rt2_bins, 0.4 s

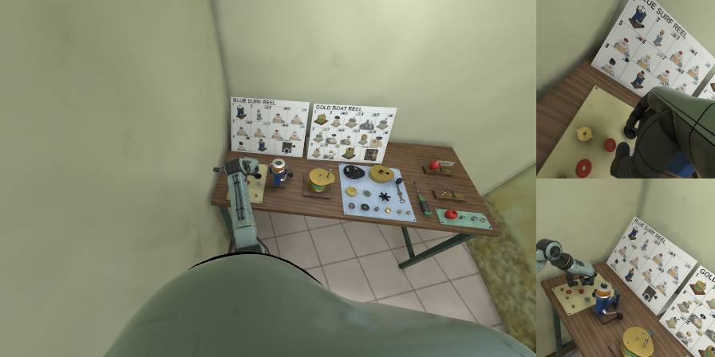R 717 -117 66, 2 -1 -100, 82 -57 2, 16, tips 23 31 128, 23 81 130, 8 52 89, -13 48 80. Camera 100 -23 884, 57 -19 -80, -31 -95 0

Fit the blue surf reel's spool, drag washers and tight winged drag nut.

0 129 128 100 128 128 128 219 128 128 128 128 128 128 128 128 128 128 128 128
